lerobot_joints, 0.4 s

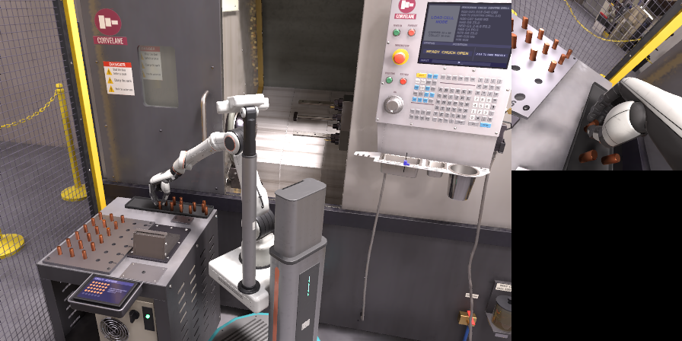R joints -5 13 110 38 28 -69, 667 138 898, 8 4 -100, 86 50 9, 6, tips 21 52 177, 34 78 178, 9 80 178, -14 57 92, -30 56 83. Torso joints 411. Base. Camera -1005 972 1863, 68 -61 -40, -66 -75 1
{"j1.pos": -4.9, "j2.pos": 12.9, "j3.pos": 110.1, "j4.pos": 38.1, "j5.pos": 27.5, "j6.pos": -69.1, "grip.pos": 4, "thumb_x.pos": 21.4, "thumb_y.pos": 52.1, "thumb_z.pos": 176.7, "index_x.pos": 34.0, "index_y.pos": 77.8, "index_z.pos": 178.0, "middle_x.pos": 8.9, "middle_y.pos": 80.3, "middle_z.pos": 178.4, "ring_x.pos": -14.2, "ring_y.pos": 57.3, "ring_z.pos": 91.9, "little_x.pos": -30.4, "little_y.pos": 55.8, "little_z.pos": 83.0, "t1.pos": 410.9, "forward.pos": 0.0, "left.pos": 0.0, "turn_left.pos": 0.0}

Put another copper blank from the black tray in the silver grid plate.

{"j1.pos": -5.5, "j2.pos": 9.8, "j3.pos": 107.8, "j4.pos": 29.1, "j5.pos": 31.9, "j6.pos": -61.2, "grip.pos": 0, "thumb_x.pos": 22.1, "thumb_y.pos": 64.0, "thumb_z.pos": 173.4, "index_x.pos": 33.0, "index_y.pos": 73.7, "index_z.pos": 176.2, "middle_x.pos": 8.4, "middle_y.pos": 73.5, "middle_z.pos": 175.8, "ring_x.pos": -14.1, "ring_y.pos": 57.5, "ring_z.pos": 85.4, "little_x.pos": -29.2, "little_y.pos": 57.1, "little_z.pos": 78.1, "t1.pos": 411.0, "forward.pos": 0.0, "left.pos": 0.0, "turn_left.pos": 0.0}
